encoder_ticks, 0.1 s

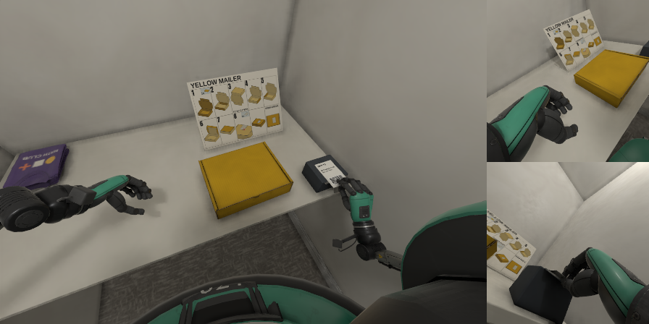R joints -16 53 -36 73 -115 -80 171, 369 -434 78, 97 -7 -24, 24 0 97, 0, tips 15 42 124, 21 54 125, 4 54 125, -12 52 122, -28 51 109. L joints -12 79 -11 129 64 -37 37, 367 205 176, -10 -37 -93, -97 23 1, 30, tips 15 -24 125, 21 -70 126, 4 -69 125, -12 -70 122, -27 -73 109. Torso joints 372. Base. Head -11 49. Camera 86 -16 626, 63 -13 -77, -20 -98 0
1868,2648,1638,2874,736,1142,3997,0,15,42,124,21,54,125,4,54,125,-12,52,122,-28,51,109,1912,2943,1922,3520,2778,1629,2463,30,15,-24,125,21,-70,126,4,-69,125,-12,-70,122,-27,-73,109,372,0,0,2048,1918,2602

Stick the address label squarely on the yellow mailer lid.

1848,2672,1646,2911,755,1161,3979,0,17,56,118,21,47,122,4,49,123,-12,51,121,-28,51,109,1911,2944,1922,3520,2779,1630,2463,30,15,-24,125,21,-70,126,4,-69,125,-12,-71,122,-27,-73,109,372,0,0,2048,1918,2601
